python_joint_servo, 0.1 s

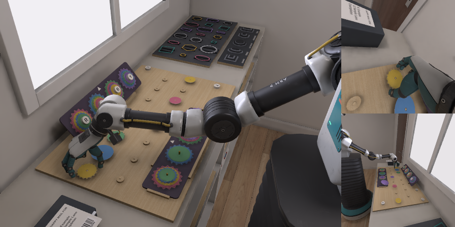R joints 50 -5 45 15 -61 -31, 677 -120 33, 1 1 -100, 86 51 1, 70, tips 15 4 124, 23 90 125, 6 90 125, -10 40 66, -21 39 59. Torso joints 382. Base. Camera 343 491 756, 10 -79 -61, -99 -14 2
arm.servo_j([0.869, -0.095, 0.784, 0.256, -1.057, -0.536])
arm.gripper.move(0.070)
arm.move_thumb(0.015, 0.004, 0.124)
arm.move_index(0.023, 0.090, 0.125)
arm.move_middle(0.006, 0.090, 0.125)
arm.move_ring(-0.010, 0.040, 0.066)
arm.move_little(-0.021, 0.039, 0.059)
torso.move(0.382)
base.move(0.000, 0.000, 0.000)

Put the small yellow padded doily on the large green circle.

arm.gripper.move(0.061)
arm.move_thumb(0.015, 0.012, 0.124)
arm.move_index(0.023, 0.083, 0.125)
arm.move_middle(0.006, 0.083, 0.125)
arm.move_little(-0.021, 0.040, 0.059)
